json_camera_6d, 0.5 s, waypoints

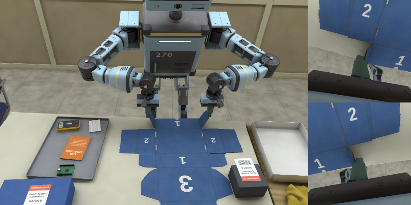R -32 66 1311, -1 79 62, -100 0 -2, 0. L 292 64 1320, -1 78 62, -100 0 -2, 0. Base. Camera 934, 1 -79 -62
{"right": {"position": [-0.032, 0.066, 1.311], "rotation": [0.020, 0.616, -0.788, -1.000, 0.001, -0.024], "gripper": 0.000}, "left": {"position": [0.292, 0.064, 1.320], "rotation": [0.019, 0.625, -0.781, -1.000, 0.003, -0.022], "gripper": 0.000}, "base": [0.000, 0.000, 0.000]}

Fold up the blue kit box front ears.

{"right": {"position": [0.036, 0.078, 1.322], "rotation": [0.019, 0.615, -0.789, -1.000, 0.003, -0.021], "gripper": 0.000}, "left": {"position": [0.224, 0.077, 1.328], "rotation": [0.018, 0.625, -0.781, -1.000, 0.001, -0.023], "gripper": 0.000}, "base": [0.000, 0.000, 0.000]}
